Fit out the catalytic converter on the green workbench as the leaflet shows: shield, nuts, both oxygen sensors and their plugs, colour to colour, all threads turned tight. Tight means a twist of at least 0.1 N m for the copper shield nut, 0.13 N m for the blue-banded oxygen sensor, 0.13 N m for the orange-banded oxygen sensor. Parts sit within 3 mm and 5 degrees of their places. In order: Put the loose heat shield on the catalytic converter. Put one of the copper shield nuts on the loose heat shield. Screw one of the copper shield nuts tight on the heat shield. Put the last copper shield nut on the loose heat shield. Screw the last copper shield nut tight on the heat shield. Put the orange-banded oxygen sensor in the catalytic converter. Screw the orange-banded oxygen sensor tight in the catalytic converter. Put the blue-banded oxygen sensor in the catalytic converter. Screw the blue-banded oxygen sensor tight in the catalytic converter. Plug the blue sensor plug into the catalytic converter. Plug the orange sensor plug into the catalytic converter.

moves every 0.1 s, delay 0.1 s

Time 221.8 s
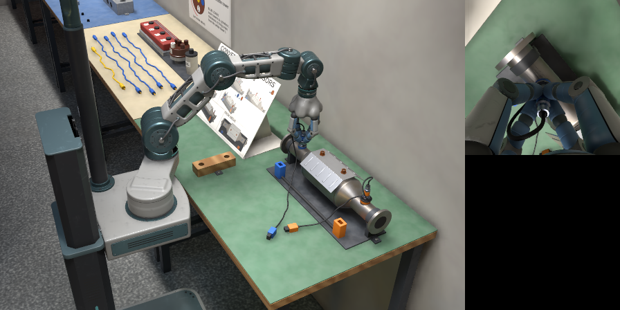C535 R558745627500600500536500407011t500487658i514500657m500517658r484500658e487677612

R499500498500553500500e499502500
R499500498500554500500
R498500498500554500500
R498500498500553501500
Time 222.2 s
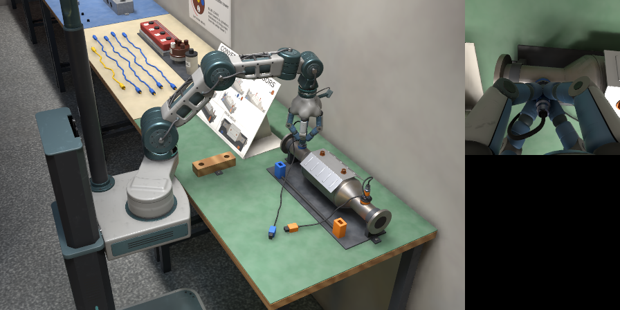C535 R558745627501600500461500408011t500487658i514500657m500517658r484500658e487677612

R498500499500541501500
R498500499500521500500
hold
hold
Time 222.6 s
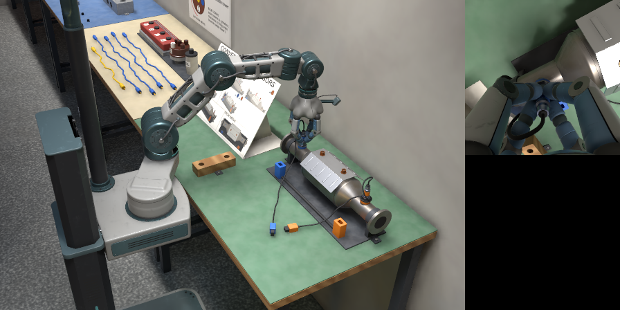C535 R558745627501600501429501429011t500487658i514500657m500517658r484500658e487677612

Rt500512494r516500492
Rt500506496i491500495m500489494r511500494
R498500499500500501500t500497498i501500498m500499498r501500498
Rt500491499i508500500m500505499r494500499
Rt500490500i509500500m500507500r493500500
Rt500491500i509500501r492500500
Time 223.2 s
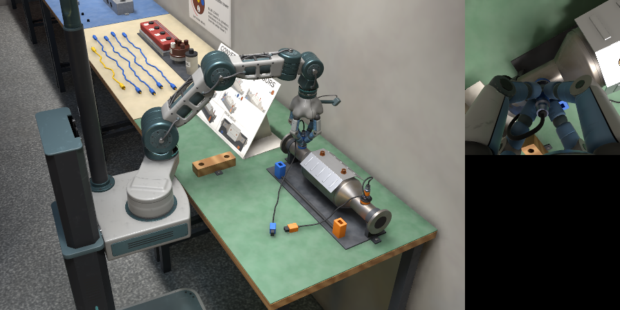C535 R558745627500600501429500429019t500481657i518500657m500519657r481500657e487677612

Rt500497501i504500501r496500501
R500500500m500501500
R500500500500498500500t500501500
R500500500500492500500i499500500r501500500e500504501
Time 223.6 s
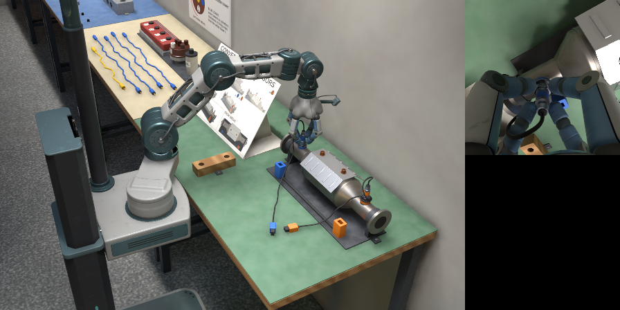C535 R557745627500600500430500429029t500476658i524500658m500524657r476500658e487677612

R500500500500483500500
R499500500500466500500
R500500500500452500500
R501500500500445500500
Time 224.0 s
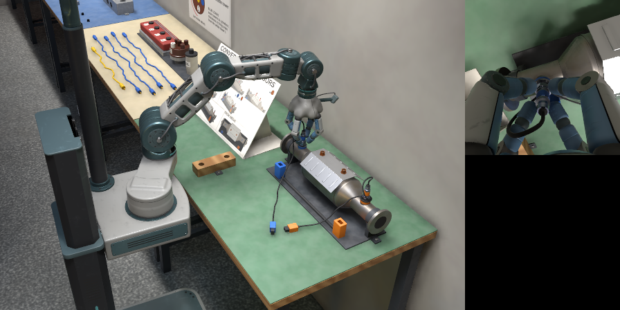C535 R557745627500600500459500409028t500476657i524500658m500524657r477500658e487677612

R500500500500444500500
R500500500500443500500
R500500500500443500500e499500500
R500499500500443500500
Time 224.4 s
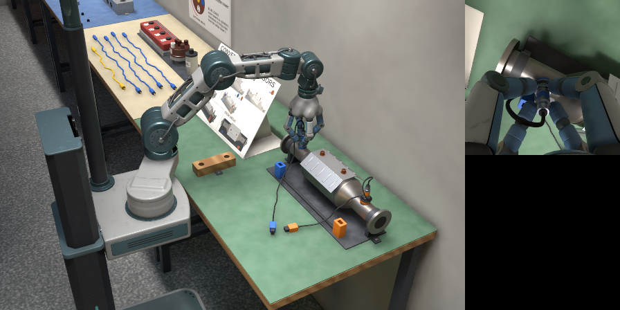C535 R557745627500600500539500408028t500476657i523500658m500524657r477500658e487677612

R500499500500444500500
R500500499500444500500e499500500
R500501500500443500500
R500500500500443500500
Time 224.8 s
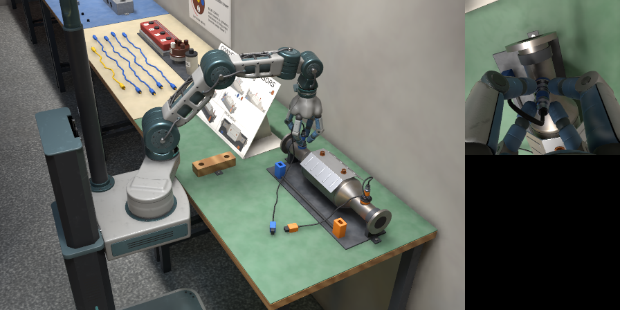C535 R557745627500600500594500465028t500476657i523500658m500524657r477500658e487676612

R500499500500443500500
R500500500500444500500e499500500
R500500500500444500500
R500500500500443500500
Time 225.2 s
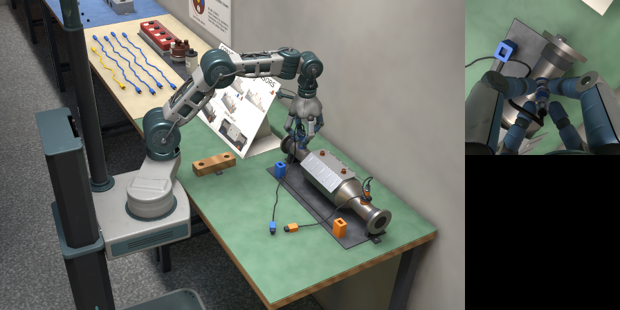C535 R557745627500600500589500545028t500476657i523500658m500524657r477500658e487676612

R501500499500443500500
R500500499500444500500e500500500
R499500500500447500500
R500500501500466500500t500500501
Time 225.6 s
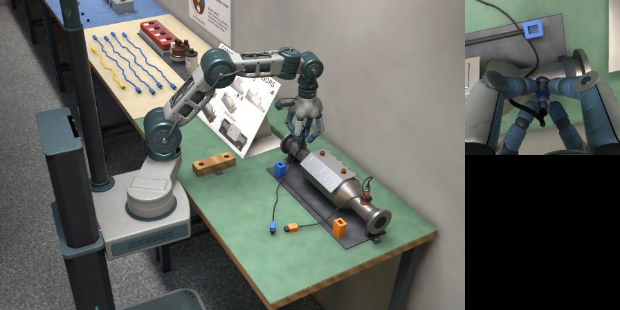C535 R557745627500600500528500596028t500476657i523500658m500524657r477500658e487675611

R501500500500487500500
hold
Rt500506500i495500500m500496500r505500500
hold
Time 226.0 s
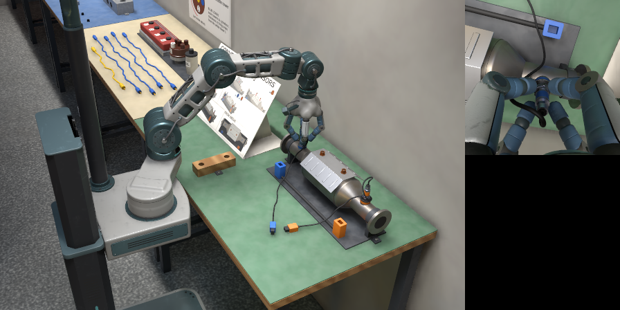C535 R558745627500600500507500600028t500477658i523500658m500524657r477500657e487675611

Rt500506499i495500500m500496500r505500500
Rt500506499i495500500m500496500r505500500
Rt500506500i495500500m500496500r505500500
Rt500501500i495500500m500496500r505500500
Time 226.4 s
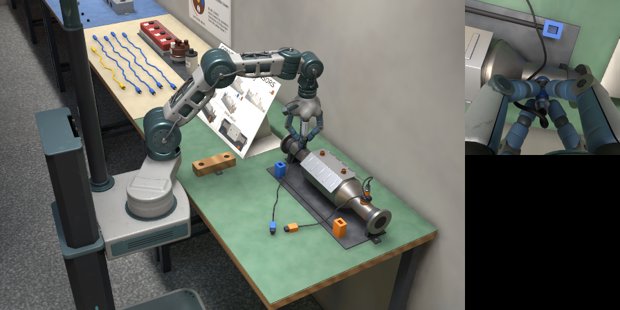C535 R558745627500600500507500600017t500483658i518500658m500519657r482500658e487675611

Rt500499499i499500499m500496500r500500499
Rt500505498i495500498m500497499r505500498
Rt500509496i491500495m500493496r509500495
Rt500512496i486500494m500489494r514500494
R500500500500503500500t500511495i486500493m500488494r514500493
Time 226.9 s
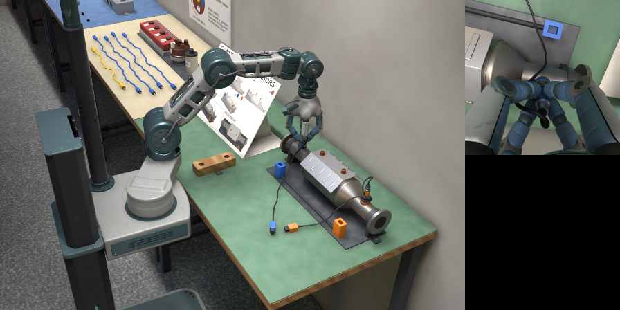C535 R558745627500600500508500600013t500485658i516500658m500516657r484500658e487675611

R500500500500521500500
R500500501500541500500
R500500501500551500500e499503501
R500500500500553500500
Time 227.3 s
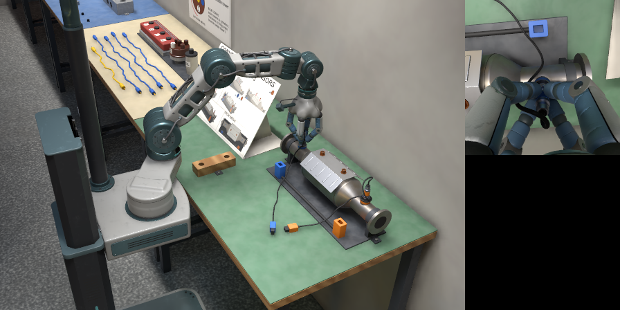C535 R558745627500600500553500585012t500485658i515500658m500516657r484500658e487675611

R500500500500553500500
R500500500500553500500
R500500500500553500500
R500500500500553500500e501504501
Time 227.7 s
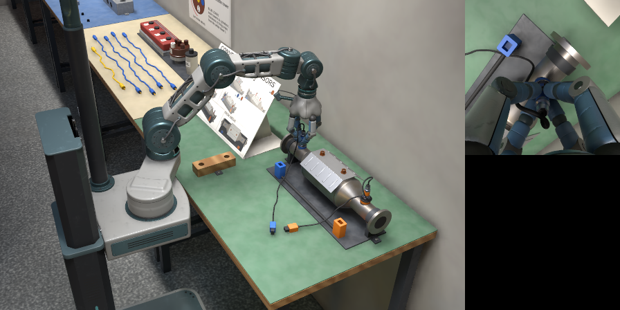C535 R557745627500600500597500524012t500485658i515500658m500516657r484500658e487675612

R500500500500553500500
R500499500500553500500
R500499500501553500500
R500499500501553500500
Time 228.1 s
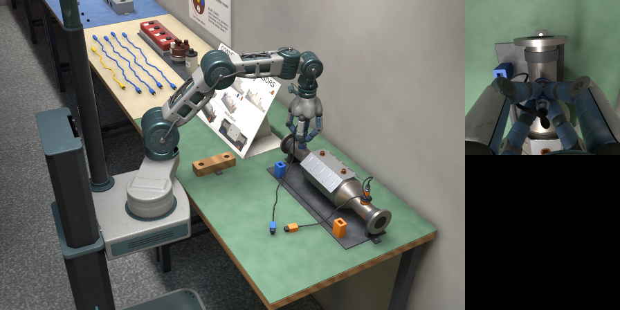C535 R558745627500600500586500449012t500485658i515500658m500516657r484500658e487677612

R500499500500553500500e499503500
R500499500500553500500
R499499500500553500500
R499499499500553500500
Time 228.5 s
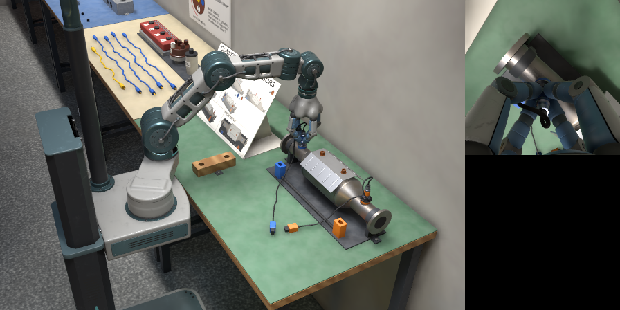C535 R558745627500600500526500404012t500485658i515500658m500516657r484500658e487677612

R499499500500553500500e500503501
R499499500500553500500
R499499500500553500500
R499499500500549500500
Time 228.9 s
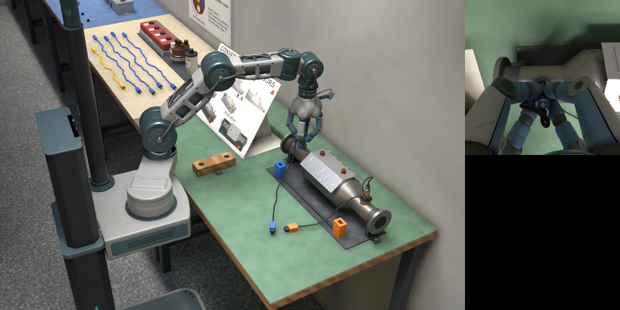C535 R558745627500600500452500412012t500485658i516500658m500516657r484500658e487678612

R499499500500531500500
R499499500500512500500
hold
hold
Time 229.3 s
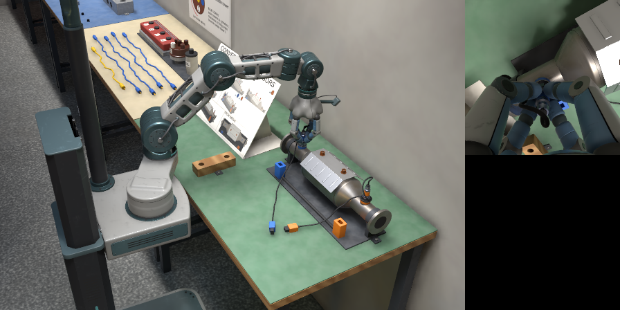C535 R558745627500600500429500429012t500485658i516500658m500516657r484500658e487677612

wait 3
Rm500489494
Rt500506496i492500495m500493496r508500495
Rt500497498i501500498m500501498r499500498
Rt500492500i507500500m500506501r493500500
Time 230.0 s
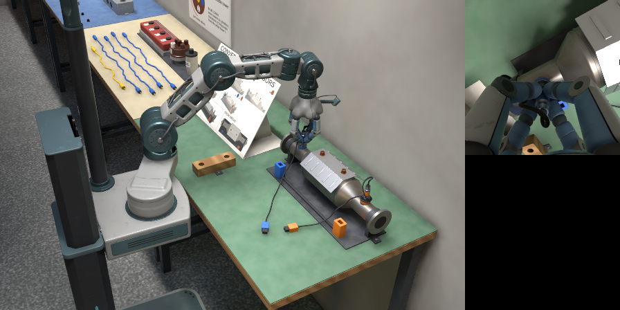C535 R558745627500600500430500429013t500485658i516500658m500517657r484500657e487677612

Rt500492500i508500500m500507501r492500500
Rt500493501i507500500m500506501r493500501
Rt500498500i503500500
Rm500501500r499500500
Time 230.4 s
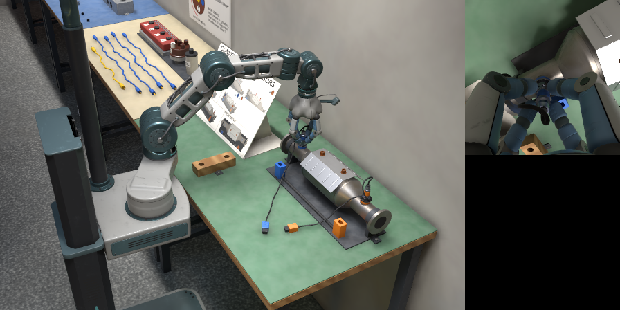C535 R557745627500600500430500429028t500476658i524500657m500523657r477500657e487677612

R500500499500499500500
R500501499500493500500
R500501500500483500500
R500500500500466500500e500502500
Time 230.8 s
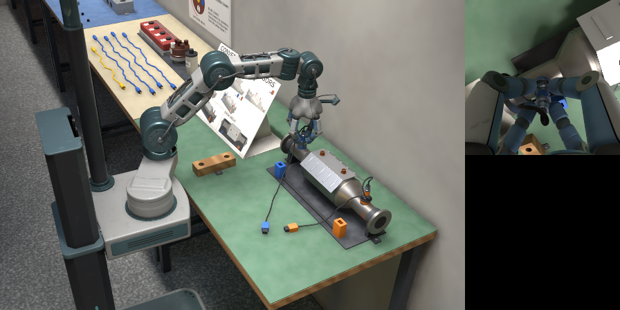C535 R557745627500600500435500424028t500476657i524500657m500524657r477500657e487677612

R500500500500452500500
R500500500500445500500
R500500500500443500500
R500500500500443500500
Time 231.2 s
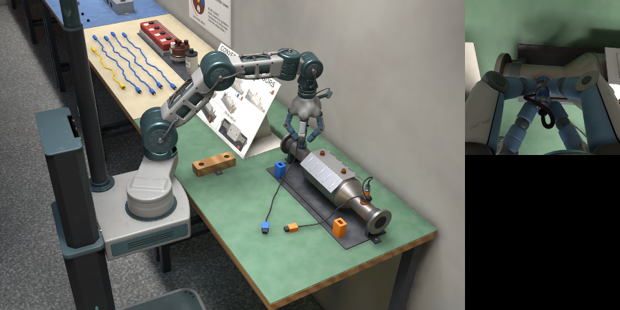C535 R557745627500600500498500400028t500476657i524500657m500524657r477500657e487677612

R500500500500444500500e501502501
R501500500500444500500
R500500500500443500500
R500500499500443500500
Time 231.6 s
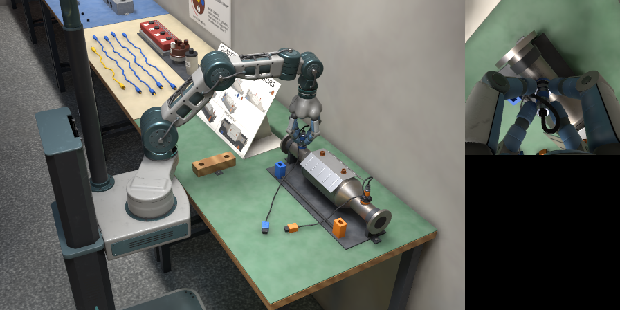C535 R558745627500600500572500431028t500476657i524500657m500524657r477500657e487677612

R500500499500443500500
R500499500500444500500e500499500
R500500501500444500500
R500500500500443500500
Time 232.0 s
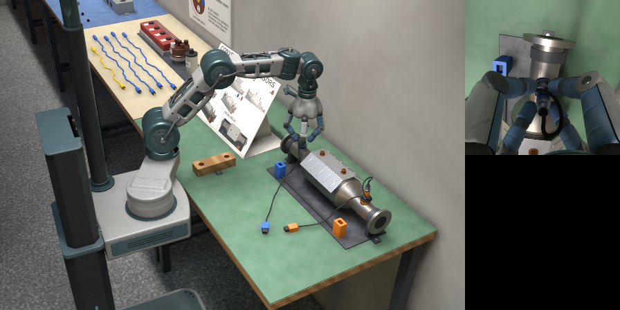C535 R557745627500600500600500506028t500476657i524500657m500524657r477500657e487676612

R500500500500443500500e499500500
R500500499500444500500
R500500500500444500500
R500499500500443500500
